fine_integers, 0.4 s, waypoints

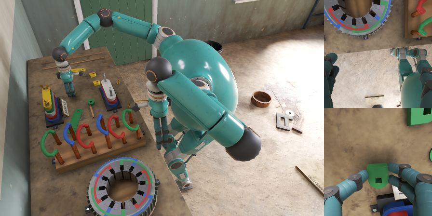R 618 -187 41, 0 1 -100, -3 100 1, 28, tips 0 -23 145, 12 22 147, -12 22 146. L 269 357 271, 0 0 -100, 0 -100 0, 126, tips 0 75 145, 12 -74 147, -12 -74 147. Base. Camera 391 832 846, -20 -69 -70, -97 25 3
61751,-18663,4052,483,-31394,-140,2836,0,-2317,14539,1152,2217,14664,-1152,2241,14639,26889,35683,27101,31416,3,-6,12610,0,7514,14545,1151,-7407,14654,-1151,-7407,14654,0,0,0

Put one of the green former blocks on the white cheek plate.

56566,-15115,9489,6989,-30610,-130,1362,0,-667,13921,1151,900,14238,-1151,1018,14227,26867,35693,27105,31416,3,-1,12610,0,7514,14544,1151,-7407,14654,-1152,-7407,14654,-2,-2,0
